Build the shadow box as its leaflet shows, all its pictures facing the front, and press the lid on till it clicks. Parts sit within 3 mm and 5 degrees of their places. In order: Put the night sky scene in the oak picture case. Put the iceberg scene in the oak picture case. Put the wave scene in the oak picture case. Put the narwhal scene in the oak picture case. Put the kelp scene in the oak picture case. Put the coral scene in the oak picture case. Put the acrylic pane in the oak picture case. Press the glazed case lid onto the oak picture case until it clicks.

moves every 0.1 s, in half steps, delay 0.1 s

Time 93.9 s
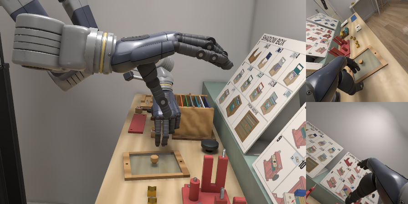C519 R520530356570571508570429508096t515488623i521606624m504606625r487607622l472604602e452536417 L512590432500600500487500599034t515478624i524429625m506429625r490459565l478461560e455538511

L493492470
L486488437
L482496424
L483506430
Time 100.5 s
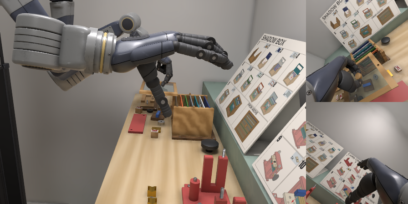C519 R520530356570571508570429508096t515488623i521606624m504606625r487607622l472604602e452536417 L513563495499600499400499506014t515469624i523440625m506442625r490457556l478458551e421548518

hold
L513500492500500498500
L533502483
L553502474500500498500
L566502466
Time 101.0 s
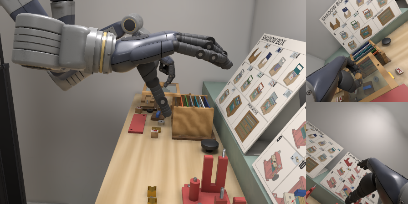C519 R520530356570571508570429508096t515488623i521606624m504606625r487607622l472604602e452536417 L516564493500600500400500506014t515469624i523440625m506442625r490457556l478458551e425548519

L571502463503500496500
L571502463e574482504
L564502468e566480502
L553502474499500496500e553480498
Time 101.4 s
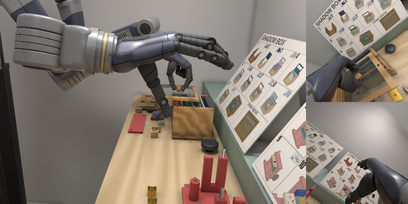C519 R520530356570571508570429508096t515488623i521606624m504606625r487607622l472604602e452536417 L532565485501600501400501506014t515469624i523440625m506442625r490457556l478458551e441544520

L535500481e535486495
L520500489
L509504495
L500506500
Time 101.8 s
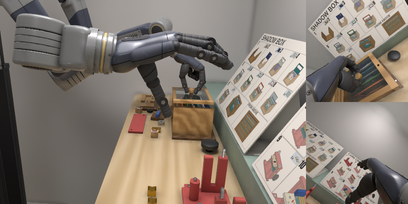C519 R520530356570571508570429508096t515488623i521606624m504606625r487607622l472604602e452536417 L541566480503600501400503506014t515469624i523440625m506442625r490457556l478458551e449541519

L498504502
hold
Lt499482494
hold
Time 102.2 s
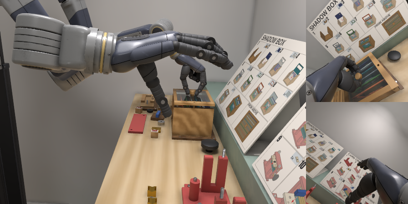C519 R520530356570571508570429508096t515488623i521606624m504606625r487607622l472604602e452536417 L542567480503600501400503506014t515469624i523440625m506442625r490457556l478458551e449541519

hold
L498500502
L496502499502500500500
L496504499
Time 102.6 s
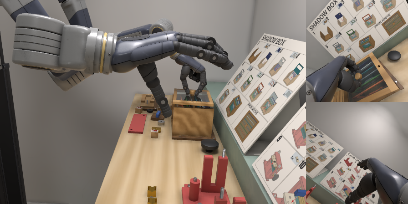C519 R520530356570571508570429508096t515488623i521606624m504606625r487607622l472604602e452536417 L542567480503600501400503506014t513469624i523440625m506441625r490457556l478458551e449541519

L498504500
L498506502
L498508502
hold
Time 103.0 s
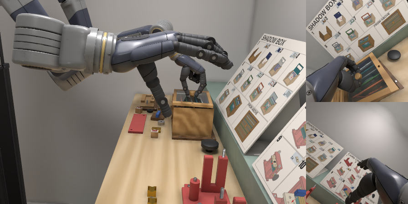C519 R520530356570571508570429508096t515488623i521606624m504606625r487607622l472604602e452536417 L541568480503600502400503506014t513469624i523440625m506441625r490457556l478458551e449541519

Lt502482494
hold
hold
L498502502
L498496502
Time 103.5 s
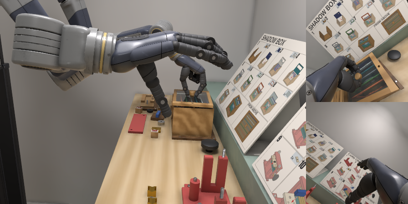C519 R520530356570571508570429508096t515488623i521606624m504606625r487607622l472604602e452536417 L541568480503600502400503506014t513469624i523440625m506441625r490457556l478458551e449541519

L498490502
L498486502
hold
hold
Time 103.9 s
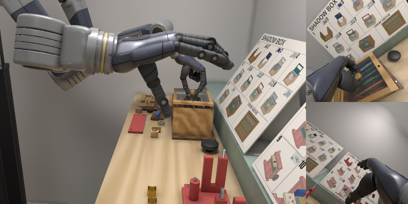C519 R520530356570571508570429508096t515488623i521606624m504606625r487607622l472604602e452536417 L542566480503600502400503506014t514469624i523440625m506441625r490457556l478458551e449541519

hold
hold
L498502500500494498500
L498504500500490498500
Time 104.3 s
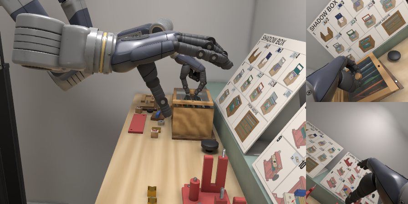C519 R520530356570571508570429508096t515488623i521606624m504606625r487607622l472604602e452536417 L541566480503600502400503506014t514469624i523440625m506441625r490457556l478458551e449541519

L498506500500492498500
L498504502
L498504502
L498504502
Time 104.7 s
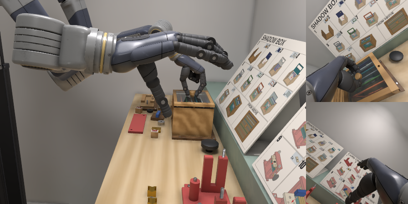C519 R520530356570571508570429508096t515488623i521606624m504606625r487607622l472604602e452536417 L541568480504600502400504501014t514469624i523440625m506441625r490457556l478458551e449542518

L498506502
L498506502
Lt503482494m500510495
hold
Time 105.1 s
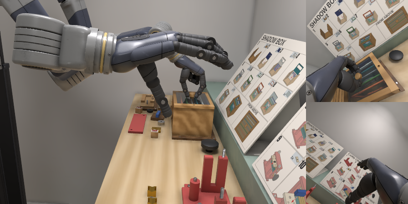C519 R520530356570571508570429508096t515488623i521606624m504606625r487607622l472604602e452536417 L541569480504600502400504501014t514469624i523440625m506441625r490457556l478458551e448542518

hold
L498502502
L498508502
L498514502
L498518502
L500522502500500502500
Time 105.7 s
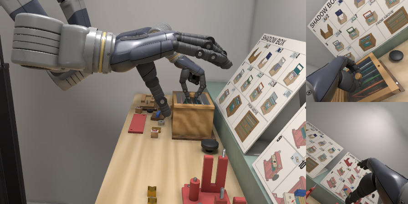C519 R520529356570571508570429508096t515488623i521606624m504606625r487607622l472604602e452536417 L541569480505600502400505501014t514469624i523440625m506441625r490457556l478458551e448542518

L500524502
hold
L498524502
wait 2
L500504502t501490498i500504499m500505498
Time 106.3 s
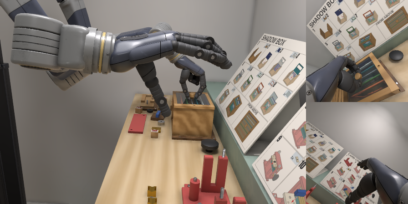C519 R520530356570571508570429508096t515488623i521606624m504606625r487607622l472604602e452536417 L542570480504600501400504501014t514470623i523441625m506442625r490457556l478458551e449542518

L498506502t500500501i500501500m500501500
L498508500t500501500i500499500m500499500
Lt500502499i500496500m500497500
L494500501t500503499i500495500m500496500
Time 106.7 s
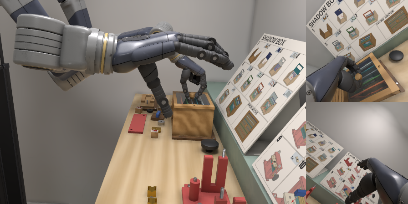C519 R520530356570571508570429508096t515488623i521606624m504606625r487607622l472604602e452536417 L542569480504600501400504501016t514472624i523440625m506441625r490457556l478458551e449542518

L496488501t501508500i500491500m500488500r500501502l500501501
L498464502t501508501i500491501m500486500r500504504l501502505
L498444502t501504501m500492500r500501505l500501503
L497432508r500501503l501501505
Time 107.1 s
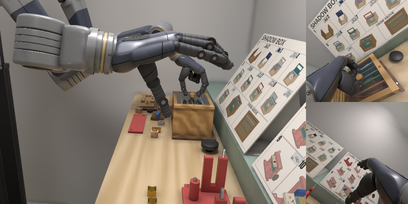C519 R520530356570571508570429508096t515488623i521606624m504606625r487607622l472604602e452536417 L542566480504600502400504501033t514478624i524431625m506430625r490459558l478459553e449541518

L496430515i500499500r500499504l501501504
L493440531t500499500
L493454547r500500503
L488476565l500500501
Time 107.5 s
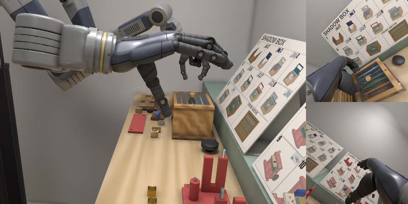C519 R520530356570571508570429508096t515488623i521606624m504606625r487607622l472604602e452536417 L541552483504600502400504501037t515479624i524428625m506427625r490459563l479461558e453539518

L486492579r500500502
L483496584r500500502
L485494581r500501501
L487488569
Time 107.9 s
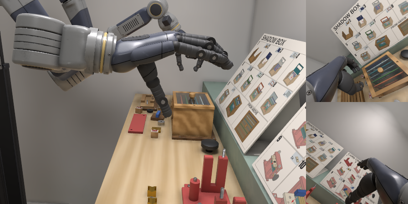C519 R520530356570571508570429508096t515488623i521606624m504606625r487607622l472604602e452536417 L538549499504600502400504501036t515479624i524428625m506427625r490459566l479461559e449541522

L490484553
L492486535
L495490521
hold
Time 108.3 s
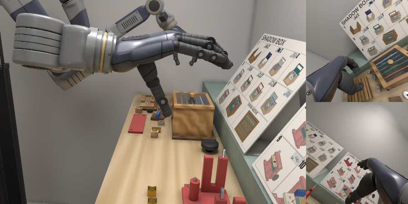C519 R520530356570571508570429508096t515488623i521606624m504606625r487607622l472604602e452536417 L537546511504600501400504501036t515479624i524428625m506427625r490460566l479461559e447542525

L497498504
hold
hold
hold
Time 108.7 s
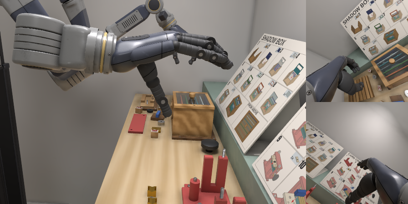C519 R520530356570571508570429508096t515488623i521606624m504606625r487607622l472604602e452536417 L536546513504600502400504501036t515479624i524428625m506427625r490460566l479461559e447542525

hold
hold
hold
hold
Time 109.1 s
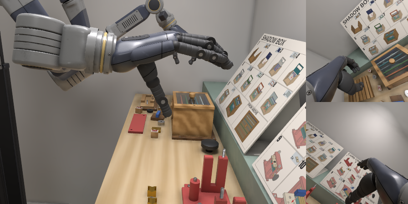C519 R520530356570571508570429508096t515488623i521606624m504606625r487607622l472604602e452536417 L536546513504600502400504501036t515479624i524428625m506427625r490460566l479461559e447542525

hold
hold
hold
hold
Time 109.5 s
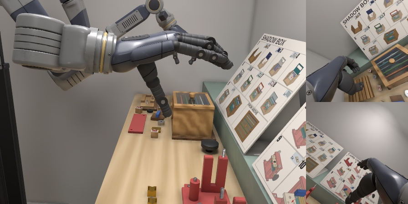C519 R520530356570571508570429508096t515488623i521606624m504606625r487607622l472604602e452536417 L536546513504600502400504501036t515479624i524428625m506427625r490460566l479461559e447542525

done
